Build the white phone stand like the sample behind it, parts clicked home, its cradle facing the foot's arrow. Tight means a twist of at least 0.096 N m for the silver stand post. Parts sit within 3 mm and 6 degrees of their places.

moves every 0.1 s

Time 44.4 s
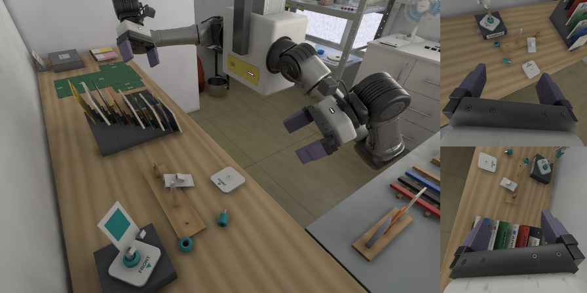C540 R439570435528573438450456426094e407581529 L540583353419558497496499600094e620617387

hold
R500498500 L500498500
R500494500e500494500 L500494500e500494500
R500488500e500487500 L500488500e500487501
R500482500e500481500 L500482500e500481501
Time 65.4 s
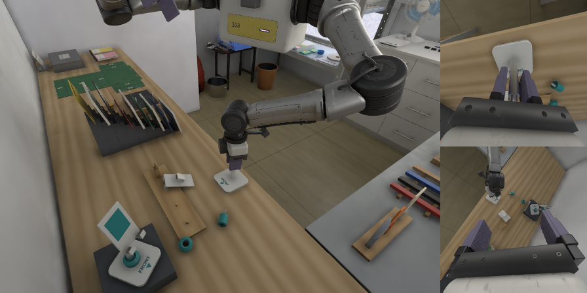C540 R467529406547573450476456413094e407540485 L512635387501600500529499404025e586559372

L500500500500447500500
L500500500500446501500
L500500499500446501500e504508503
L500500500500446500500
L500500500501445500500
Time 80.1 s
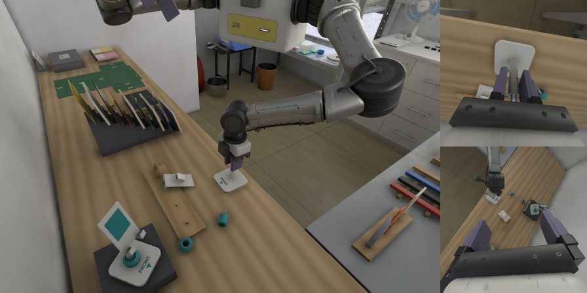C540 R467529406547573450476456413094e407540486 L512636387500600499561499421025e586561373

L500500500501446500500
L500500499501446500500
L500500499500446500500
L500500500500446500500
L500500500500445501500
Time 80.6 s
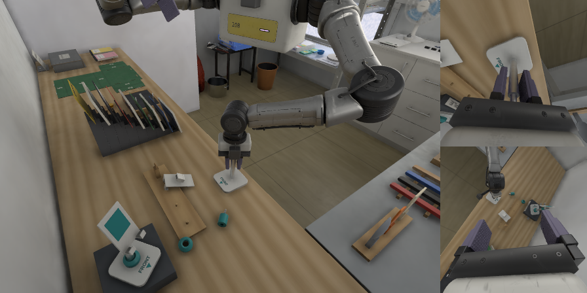C540 R467529406547573450476456413094e407540485 L511636387501600500599499511025e588566374

L500500500500445501500
L501500500500446500500
L500500500500446500500
L499500500500446501500
L500500500500446501500e503508504
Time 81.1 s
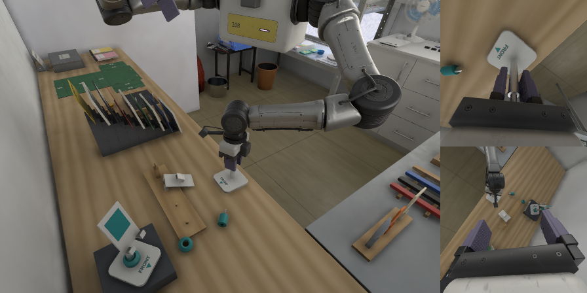C540 R467529406547573450476456413094e407540485 L511636387500600499552500585025e590572377

L500500500501445500500
L500500499501446500500
L500501500500446500500
L500500500500445500500
L500500500500445500500
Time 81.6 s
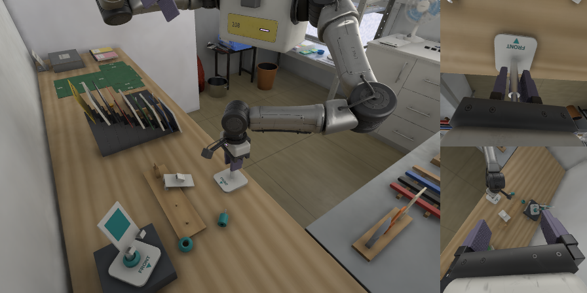C540 R467529406547573450476456413094e407540486 L511636387501600500445501583025e591578380

L500500500500446501500
L500500501500446501500e502510506
L500500500500446500500
L500500499500446500500
L500500500501446500500
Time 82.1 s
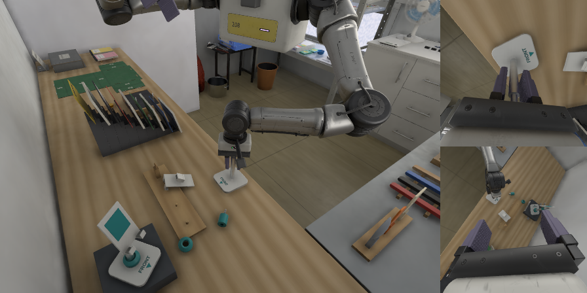C540 R467529406547573450476456413094e407540486 L511636387500600499400500497025e593584384

L500500501501446500500
L500500500500445500500
L500500500500446500500
L500500500500446501500
L500500499500458500500e500509507
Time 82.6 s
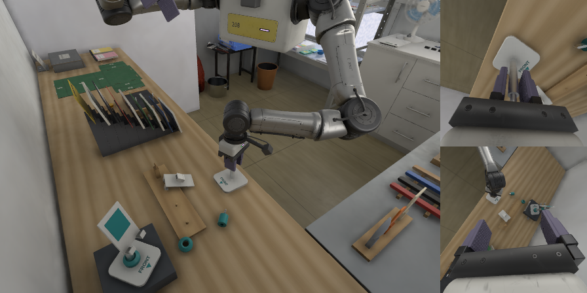C540 R467529406547573450476456413094e407540486 L511636387500600500451500413025e593592390

L500500500500479500500
hold
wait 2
L500500500500500500481
hold
hold
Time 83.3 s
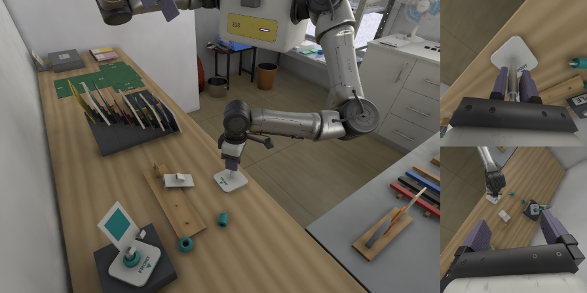C540 R467529406547573450476456413094e407540486 L511636387500600499468499405025e593593390

hold
hold
hold
hold
hold
L500500500500513500500
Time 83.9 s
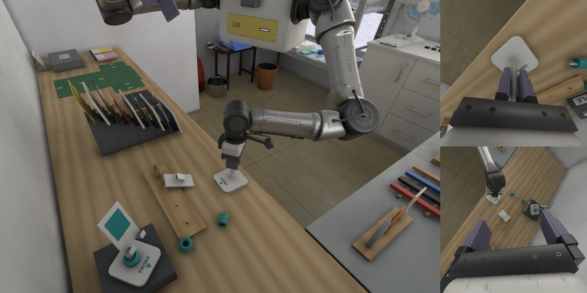C540 R467529406547573450476456413094e407540486 L512636387500600500468500405015e593593390

L500501500499534500500
L500501500499549500500
L500501500499554500500
L500501500499554500500
L500501500499554500500
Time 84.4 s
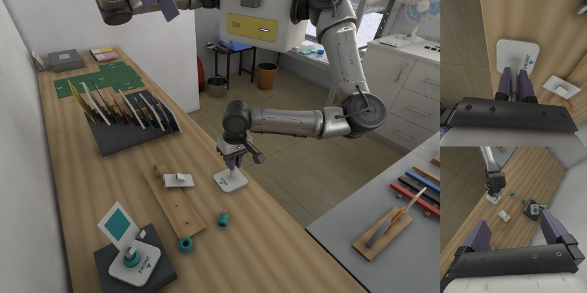C540 R467529406547573450476456413094e407540486 L511636387500600500412500453015e593587386

L500501500499554500500
L501502500499555500500
L501502500499554500500
L501502501498554500500
L501502500499554500500
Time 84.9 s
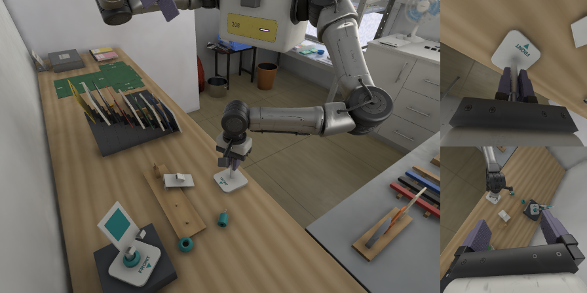C540 R467529406547573450476456413094e407540486 L511636387501600500419501559015e592580381

L501502500499555500500
L501502500499554500500e498487493
L501502500499554501500
L501502500499554500500
L501502500499554500500
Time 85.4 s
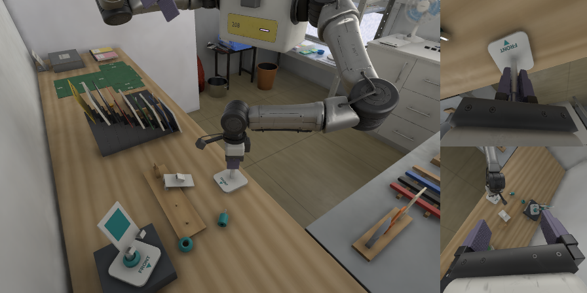C540 R467529406547573450476456413094e407540486 L511636387501600500508500600015e590573378

L501502500499554500500
L501502500499554500500
L501502500499554500500
L501502500499555500500
L501502500499555500500e497488495
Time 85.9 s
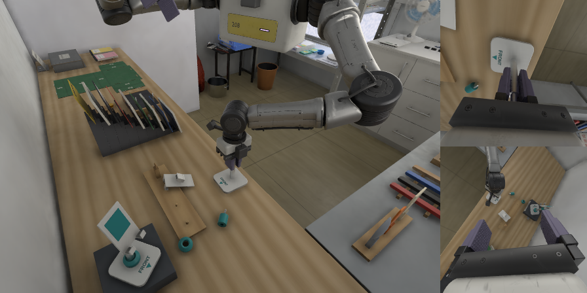C540 R467529406547573450476456413094e407540486 L511636387501600500589499545015e588568375

L501502500499554500500
L501502500499554500500
L501502500499554500500
L500502500499555500500
L500502500499555500500
